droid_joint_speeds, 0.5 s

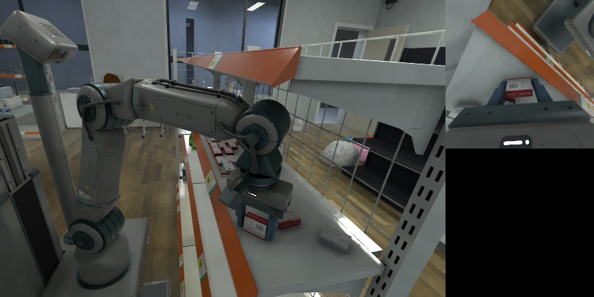R joints 22 10 -17 84 12 86 95, 447 -244 972, 11 12 -99, -71 71 1, 55. Torso joints 257. Base. Camera 290 -560 1280, 22 90 -38, 98 -21 5

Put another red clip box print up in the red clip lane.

[-0.56, 0.32, 0.03, -0.18, -1.29, 0.46, 0.57, 0.50, 0.000, 0.000, 0.000, 0.000]
